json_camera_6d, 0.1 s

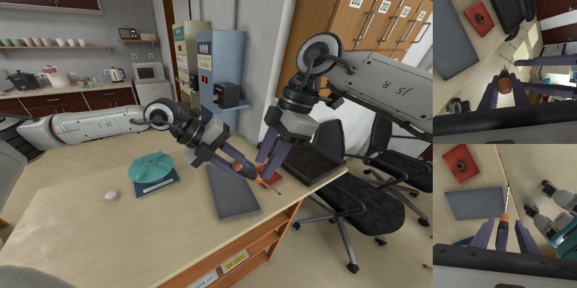R 127 60 391, -19 81 55, -2 56 -83, 52. L 82 74 402, 77 54 35, 64 -63 -43, 28. Base. Camera 530, 0 -83 -56
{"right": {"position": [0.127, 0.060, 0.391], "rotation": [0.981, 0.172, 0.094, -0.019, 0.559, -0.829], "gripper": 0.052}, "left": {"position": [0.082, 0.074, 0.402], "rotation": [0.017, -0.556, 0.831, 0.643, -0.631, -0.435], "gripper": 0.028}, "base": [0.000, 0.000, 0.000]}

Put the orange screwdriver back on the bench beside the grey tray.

{"right": {"position": [0.122, 0.079, 0.405], "rotation": [0.981, 0.173, 0.094, -0.019, 0.559, -0.829], "gripper": 0.052}, "left": {"position": [0.081, 0.074, 0.402], "rotation": [0.017, -0.556, 0.831, 0.642, -0.631, -0.435], "gripper": 0.019}, "base": [0.000, 0.000, 0.000]}
